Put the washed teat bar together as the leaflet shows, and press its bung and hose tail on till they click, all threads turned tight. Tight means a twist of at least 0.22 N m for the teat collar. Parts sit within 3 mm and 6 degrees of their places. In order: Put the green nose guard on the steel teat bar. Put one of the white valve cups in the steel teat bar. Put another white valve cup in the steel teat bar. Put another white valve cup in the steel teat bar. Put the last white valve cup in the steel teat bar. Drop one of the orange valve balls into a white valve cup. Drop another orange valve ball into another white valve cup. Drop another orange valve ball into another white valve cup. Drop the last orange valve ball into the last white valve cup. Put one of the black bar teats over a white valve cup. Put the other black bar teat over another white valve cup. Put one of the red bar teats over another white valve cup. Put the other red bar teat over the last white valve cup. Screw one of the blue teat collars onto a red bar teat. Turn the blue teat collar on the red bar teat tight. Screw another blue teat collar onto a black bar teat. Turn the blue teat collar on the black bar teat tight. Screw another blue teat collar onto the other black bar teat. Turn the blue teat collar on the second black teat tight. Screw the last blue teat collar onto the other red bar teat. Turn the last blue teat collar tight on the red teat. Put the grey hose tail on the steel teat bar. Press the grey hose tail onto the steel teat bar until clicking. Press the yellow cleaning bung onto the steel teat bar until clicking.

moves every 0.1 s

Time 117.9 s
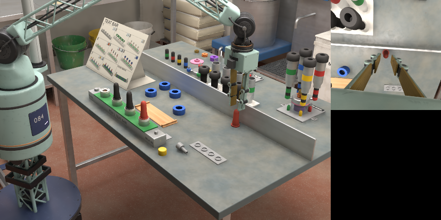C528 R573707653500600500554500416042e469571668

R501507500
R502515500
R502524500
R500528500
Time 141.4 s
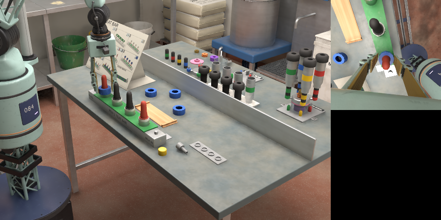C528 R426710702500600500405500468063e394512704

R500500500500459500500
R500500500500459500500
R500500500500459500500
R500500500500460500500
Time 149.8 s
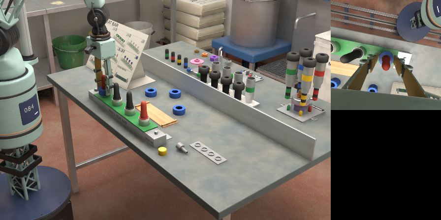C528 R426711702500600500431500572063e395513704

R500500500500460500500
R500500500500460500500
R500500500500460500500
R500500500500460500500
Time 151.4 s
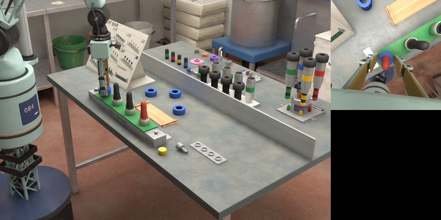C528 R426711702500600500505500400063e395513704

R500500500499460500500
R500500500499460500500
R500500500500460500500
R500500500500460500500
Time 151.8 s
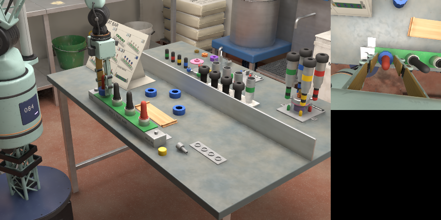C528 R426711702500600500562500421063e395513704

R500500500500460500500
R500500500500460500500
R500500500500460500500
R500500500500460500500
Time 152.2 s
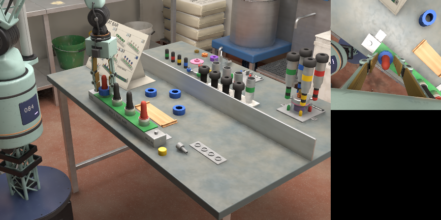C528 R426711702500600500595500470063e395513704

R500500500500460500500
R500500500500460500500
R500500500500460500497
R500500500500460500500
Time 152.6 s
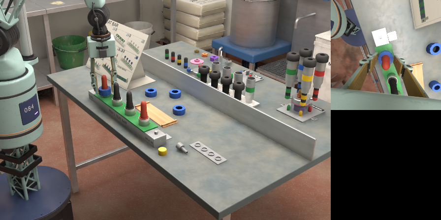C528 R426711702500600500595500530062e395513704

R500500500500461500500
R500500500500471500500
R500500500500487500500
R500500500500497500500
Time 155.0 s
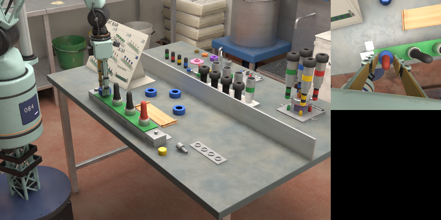C528 R426712702500600500525500403054e395513704

R502500500500541500500
R502500500500541500500
R502500499500540499500
R502500499500540499500
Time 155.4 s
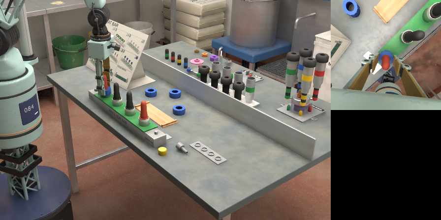C528 R426712702499600500465500406054e395513704

R502500499500541499500
R502500499500541500500
R502500499500541500500
R501500499499541500500
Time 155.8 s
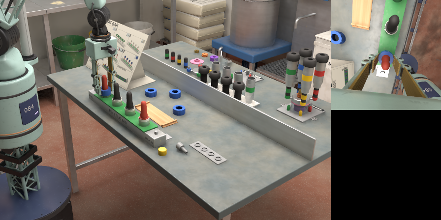C528 R426712702499600501417500444054e395513704

R501500499499541500500
R501500499499541500500
R501500499500541500500
R501500499500538500500
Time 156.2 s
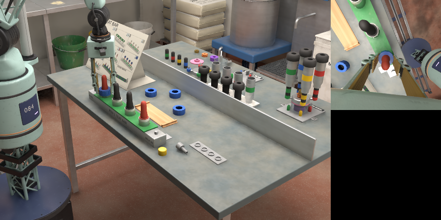C528 R426712702500600500400500502054e395513704

R501500498500531500500
R501500498500523500500
R501500499500515500500
R501500499500510500500
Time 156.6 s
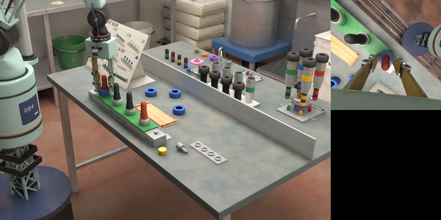C528 R426712702500600500407500537054e395513704

R500500499500507500500
R500500499500505500500
hold
hold
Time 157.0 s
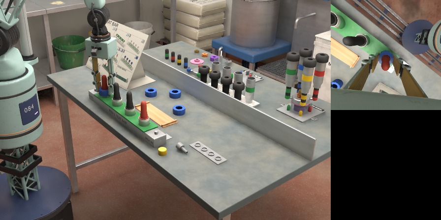C528 R426712702500600500409500542054e395513704

R500500500500500500500
hold
hold
hold
R500500500500500500513
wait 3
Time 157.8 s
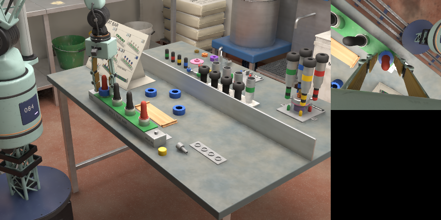C528 R426712702500600500409500542068e395513704

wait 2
R500495499500501500500
R500488498
R501473499500493500503
R502460501500484500500
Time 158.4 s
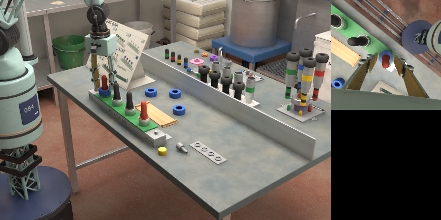C528 R426706702500600501408500539068e389510704

R505448503499474500500
R510444505499467500500
R517455509500467501500
R524471512500468501500
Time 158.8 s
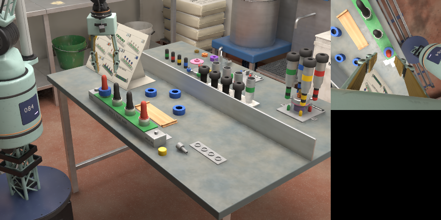C528 R430684704501600500400501497071e367500708

R534495517500466501500
R539512520500463501500
R543524521500460500500
R543527522501458500500
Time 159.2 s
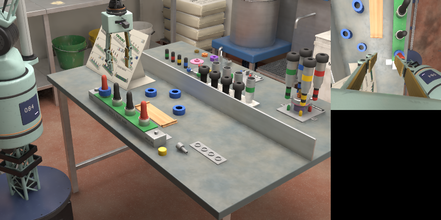C528 R446687712499600499416498445071e380505712

R543527523501457499500
R546529524501458498500
R546530524501458498500
R547533524502459498500
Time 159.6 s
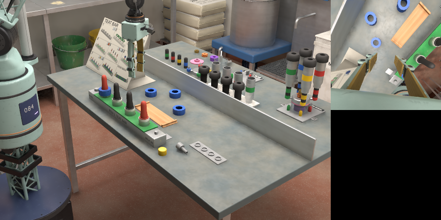C528 R465699722498600499465498406071e400517718

R541538521502465498500
R532541517501471498500
R519537510501481497500
R508529504501490497500
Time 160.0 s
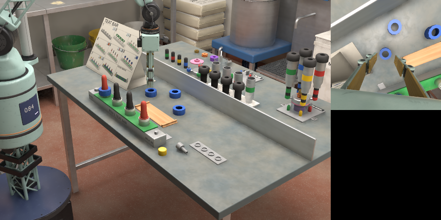C528 R479715729497600499508499400071e418530723

R500517500
R500510501
hold
R500501500
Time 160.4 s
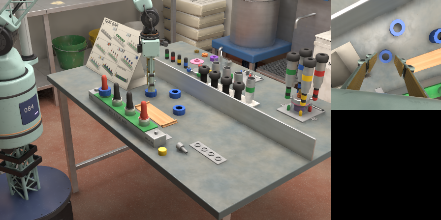C528 R479720729499600500511500401071e421533723

hold
hold
R500505500
R500509500
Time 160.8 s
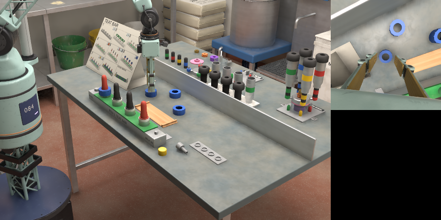C528 R479720729500600500511500401071e421533723

R500514500
R500516500
R500513500
R500508500
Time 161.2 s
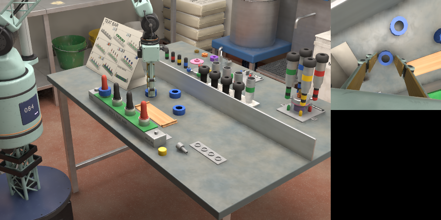C528 R479727729499600500511500401071e425537723

hold
hold
hold
R500500500500500500481
hold
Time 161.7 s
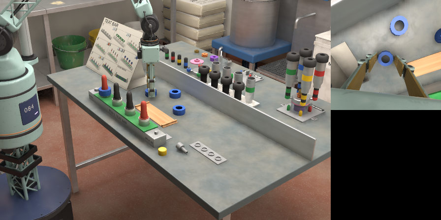C528 R479727729500600500511500401071e426538723

hold
hold
hold
hold
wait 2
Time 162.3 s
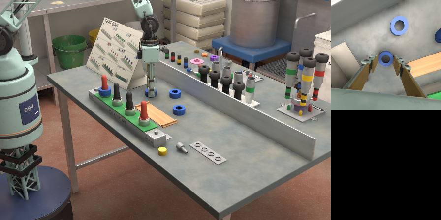C528 R479727729500600500511500401055e426538723

R499495500500499500500
R499488500500496500500
R498476497500487500500
R496467494500477500500
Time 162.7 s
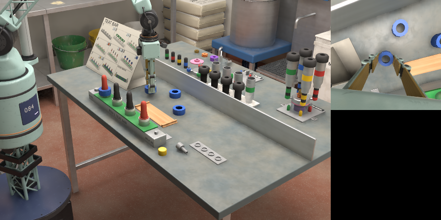C528 R478720728500600500524500403055e422534723

R491463488500469501500
R488465484500465501500
R486471480500464501500
R485474479500465501500
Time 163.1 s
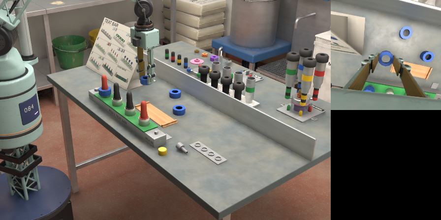C528 R473706721501600501570500428055e410523718

R484478479499465501500
R484480479499464501500
R484482478499464501500
R484483477499465501500
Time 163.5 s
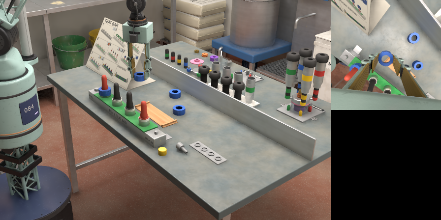C528 R466697712501600501596500474055e400516712

R483485477499465501500
R483486477499465501500
R483486477499466500500
R483485476499466501500
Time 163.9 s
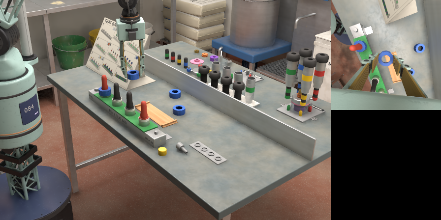C528 R459691702501600501597499525055e391511706

R481486475498466501500
R481486474499466501500
R480486472499467501500
R479486471499468501500
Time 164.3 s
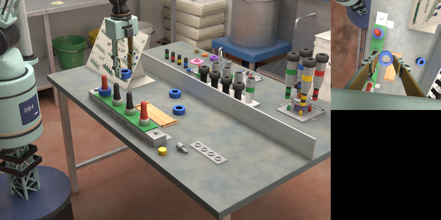C528 R450685690501600501572499569055e381506701

R478489471499471501500
R479493471498476501500
R485504479498484501500
R493513489499492501500
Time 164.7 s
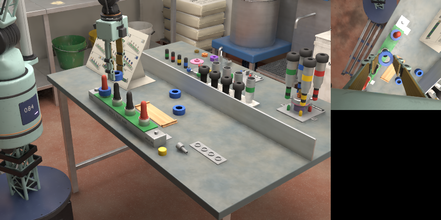C528 R443684680501600501548499588055e375503696

R498514497499497501500
R499508500
R500503500
hold
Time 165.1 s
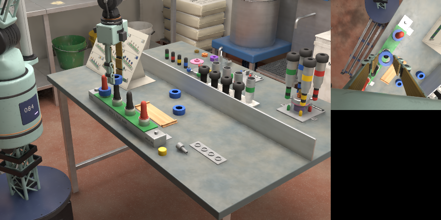C528 R442687679500600500546500589055e378505695

R500500500500500500500
hold
R500501500
R500506501
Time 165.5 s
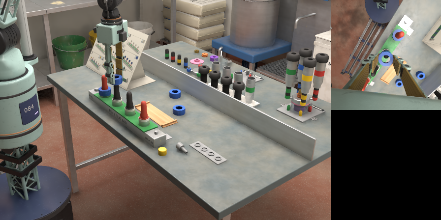C528 R442687680500600500546500589055e378505695

R500512501
R500523500
R500533500
R500537500
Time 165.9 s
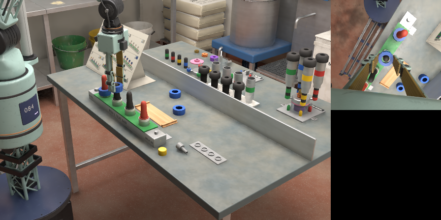C528 R442699680499600500546500589055e386509693

R500533500
R500525500
R500518500
R499509500
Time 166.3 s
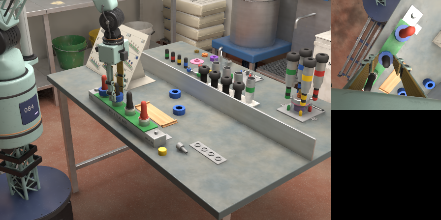C528 R442709680500600500546500589055e397516690

R500504500
R500502500
R500503500
hold
hold
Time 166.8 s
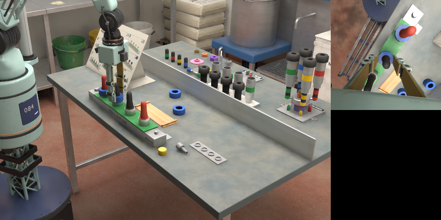C528 R442709680500600500546500589055e398516690

R500503500500517500500
R500503500500534500500
R501503500500541500500
R501503500500541500500
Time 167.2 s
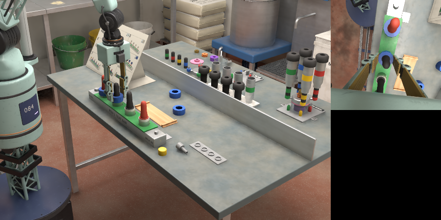C528 R442709680500600500582500558055e398516690

R501503500500541500500
R501503500500541500500
R501503500500541500500
R501503500500542500500
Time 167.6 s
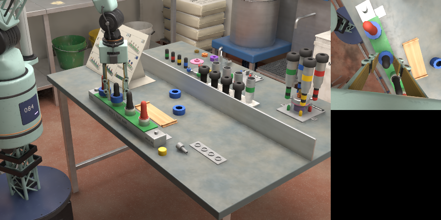C528 R442709680500600500600500500055e398516690

R501503500500542500500
R501503500500541500500
R501503500500541500500
R501503500500541500500
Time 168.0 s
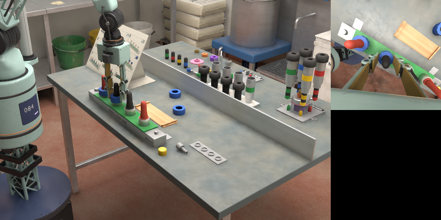C528 R442710680500600500582500443055e398516690

R501503500500542500500
R501502500500542500500
R501502500500541500500
R500502500500541500500
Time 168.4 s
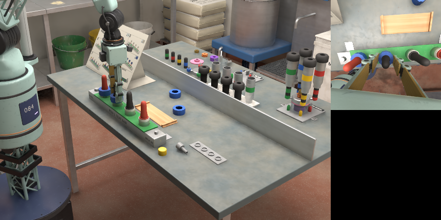C528 R442710680500600500534500406055e398516690

R500502500500541500500
R500502500500542500500
R500502500500542500500
R500502500500541500500
